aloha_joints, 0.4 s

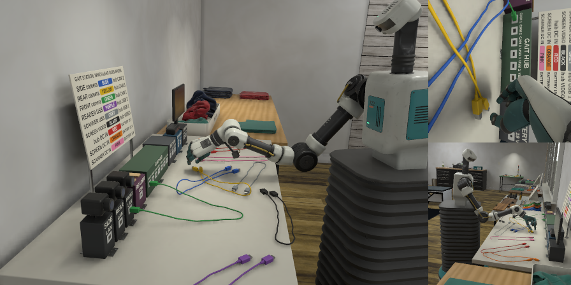R joints 33 10 84 -4 -60 -41, 643 -371 839, 29 -60 -75, 90 44 0, 12, tips 15 28 124, 15 66 126, 6 44 74, -10 40 66, -21 39 60. Torso joints 283. Base. Camera 773 970 1325, -15 -95 -28, -99 15 2
[0.569, 0.172, 1.474, -0.068, -1.051, -0.709, 0.12, 0.015, 0.028, 0.124, 0.015, 0.066, 0.126, 0.006, 0.044, 0.074, -0.010, 0.040, 0.066, -0.021, 0.039, 0.060, 0.283, 0.000, 0.000, 0.000]

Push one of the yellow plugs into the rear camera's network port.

[0.550, 0.170, 1.430, -0.071, -0.988, -0.704, 0.12, 0.015, 0.028, 0.124, 0.015, 0.066, 0.126, 0.006, 0.044, 0.074, -0.010, 0.040, 0.066, -0.021, 0.039, 0.060, 0.283, 0.000, 0.000, 0.000]
